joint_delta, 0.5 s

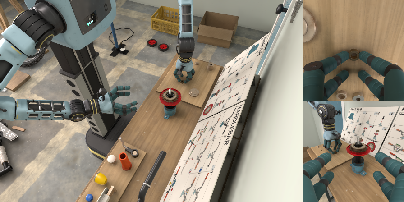R joints -40 66 -24 125 29 23 88, 314 -136 176, 63 75 -17, 77 -64 -1, 70, tips 19 -43 131, 19 43 131, -19 43 131, -19 -43 131. L joints 78 39 -123 93 -105 51 -114, 421 195 28, -1 0 -100, -100 -7 1, 15, tips 19 16 131, 19 -15 131, -19 -16 131, -19 16 131. Torso joints 823. Base. Camera 706 -572 905, -33 51 -80, 88 48 -7

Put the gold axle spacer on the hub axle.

R500500500500500500500499t500500500i500500500m500501500r500500500 L500500500500500500500485t500494498i500509496m500508497r500491497 B500500500
